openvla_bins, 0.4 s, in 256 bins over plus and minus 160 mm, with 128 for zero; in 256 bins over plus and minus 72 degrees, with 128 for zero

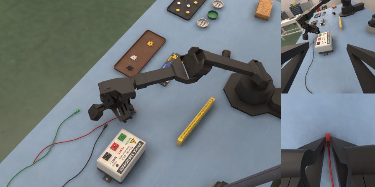R -34 66 1448, 42 38 82, 36 76 -53, 8. L -122 315 1014, 40 -51 76, 77 64 2, 66. Camera 1242, 6 -57 -82

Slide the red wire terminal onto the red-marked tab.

128 117 108 129 124 136 0 128 128 128 128 128 128 255
